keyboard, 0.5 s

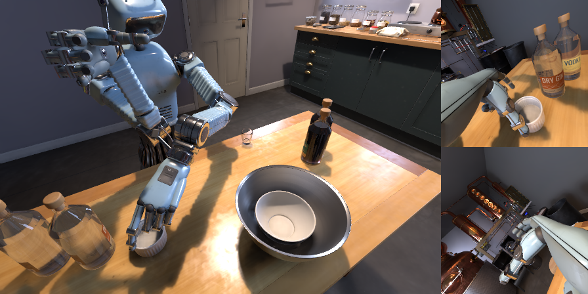R -169 56 352, 95 -5 -30, -31 -9 -95, 108, tips 16 23 126, 25 155 127, 7 155 127, -11 156 122, -28 156 103. L -191 431 278, -29 96 2, 26 5 96, 71, tips 16 -23 127, 16 -153 128, 7 -69 82, -10 -63 71, -21 -61 64. Camera 526, -2 61 79, 100 4 0

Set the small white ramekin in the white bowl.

L> a15 f48 w2 x2
